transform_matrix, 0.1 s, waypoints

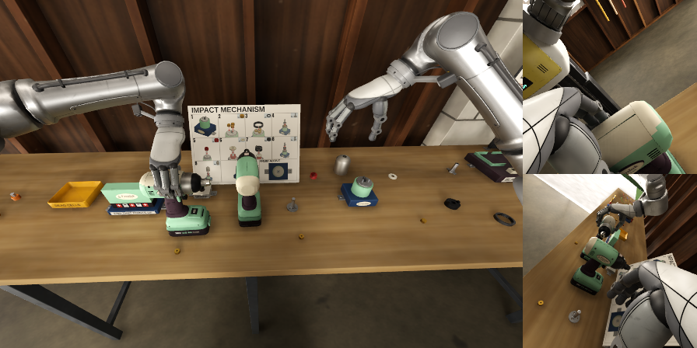R 596 -261 1215, -1 0 -100, 13 99 0, 87, tips 10 0 134, 25 103 135, 6 102 135, -11 104 131. L 541 215 1113, 0 0 -100, 100 3 0, 55, tips 13 -15 134, 25 -86 135, 7 -86 135, -11 -86 131. Base. Camera 141 -4 1486, 76 -3 -65, -4 -100 0
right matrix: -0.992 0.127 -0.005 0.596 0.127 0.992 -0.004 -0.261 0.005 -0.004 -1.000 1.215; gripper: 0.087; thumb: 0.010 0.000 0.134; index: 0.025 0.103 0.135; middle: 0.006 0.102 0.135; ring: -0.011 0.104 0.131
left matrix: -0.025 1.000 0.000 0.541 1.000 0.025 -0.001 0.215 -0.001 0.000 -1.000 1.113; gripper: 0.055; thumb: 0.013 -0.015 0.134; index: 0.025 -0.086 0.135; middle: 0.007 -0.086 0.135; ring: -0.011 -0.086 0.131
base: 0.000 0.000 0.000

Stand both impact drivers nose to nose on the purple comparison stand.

right matrix: -0.998 0.064 0.001 0.593 0.064 0.998 0.000 -0.141 -0.001 0.001 -1.000 1.206; gripper: 0.086; index: 0.025 0.102 0.135; middle: 0.006 0.103 0.135
left matrix: -0.029 1.000 -0.001 0.543 1.000 0.029 -0.002 0.216 -0.002 -0.001 -1.000 1.145; gripper: 0.040; thumb: 0.016 -0.055 0.123; index: 0.023 -0.061 0.130; middle: 0.006 -0.072 0.132; ring: -0.011 -0.080 0.130
base: 0.000 0.000 -0.001
